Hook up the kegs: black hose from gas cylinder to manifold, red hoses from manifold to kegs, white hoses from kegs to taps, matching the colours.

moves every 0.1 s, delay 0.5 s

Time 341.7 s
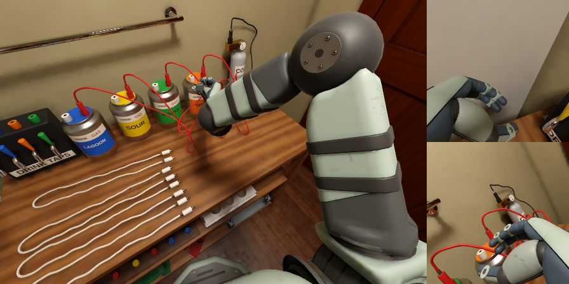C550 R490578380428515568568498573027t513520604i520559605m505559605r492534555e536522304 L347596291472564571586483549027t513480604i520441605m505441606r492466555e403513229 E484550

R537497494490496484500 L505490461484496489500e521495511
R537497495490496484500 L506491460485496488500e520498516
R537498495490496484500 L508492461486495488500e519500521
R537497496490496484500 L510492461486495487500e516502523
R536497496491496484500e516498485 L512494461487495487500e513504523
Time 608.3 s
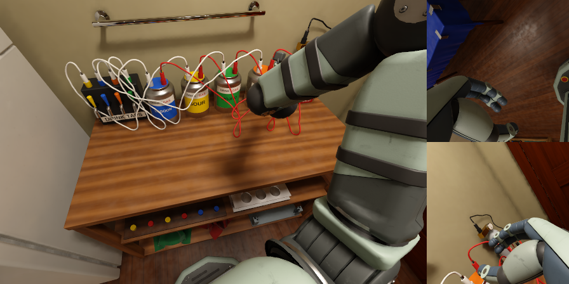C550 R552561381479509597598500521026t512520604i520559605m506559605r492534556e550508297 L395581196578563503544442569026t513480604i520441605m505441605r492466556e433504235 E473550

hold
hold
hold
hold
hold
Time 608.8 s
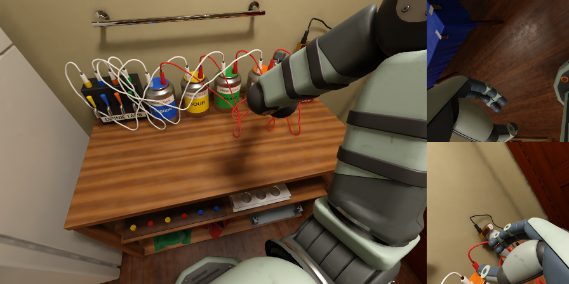C550 R552561381479509597598500521026t512520604i520559605m506559605r492534556e550508297 L395581196578563503544442569026t513480604i520441605m505441605r492466556e433504235 E473550

hold
hold
hold
hold
hold
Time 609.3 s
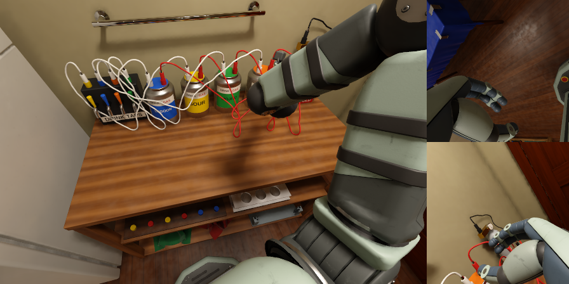C550 R552561381479509597598500521026t512520604i520559605m506559605r492534556e550508297 L395581196578563503544442569026t513480604i520441605m505441605r492466556e433504235 E473550

done
